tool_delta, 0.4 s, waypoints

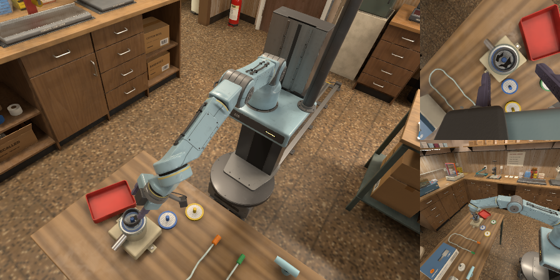R -132 718 378, -46 87 -19, -38 0 93, 72. Base. Camera 1706, 7 72 69, 100 -9 0

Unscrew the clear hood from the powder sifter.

R510495529500501500500 B500500500
